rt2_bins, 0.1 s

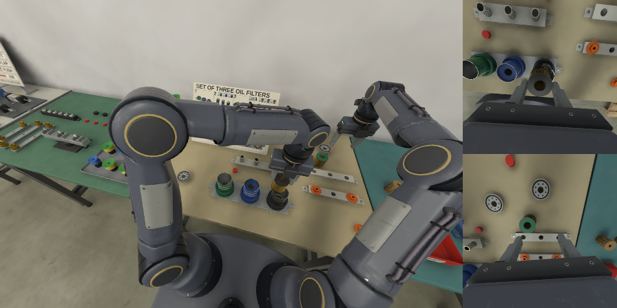R 596 -320 152, 0 0 -100, 10 -100 0, 74. L 351 -80 166, 0 0 -100, -1 -100 0, 51. Base. Camera 47 18 621, 62 16 -77, 25 -97 0

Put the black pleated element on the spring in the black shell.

0 128 128 128 128 128 128 84 127 127 127 128 128 128 151 128 128 128
